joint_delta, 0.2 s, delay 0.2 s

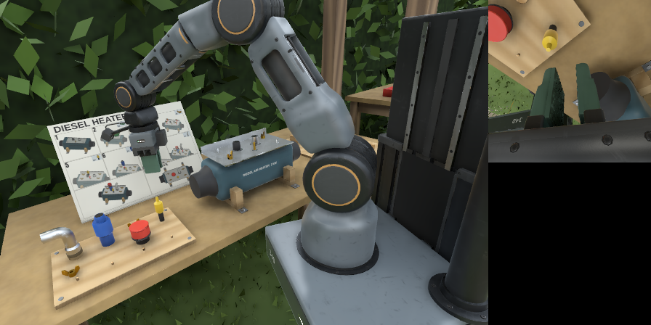R joints 40 24 95 -1 61 -33, 422 -302 153, -1 0 -100, -11 -99 0, 17. Torso joints 412. Base. Camera 308 394 429, -17 -90 -40, -97 22 -8

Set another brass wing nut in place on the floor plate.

R425613433507456256500 B500500500
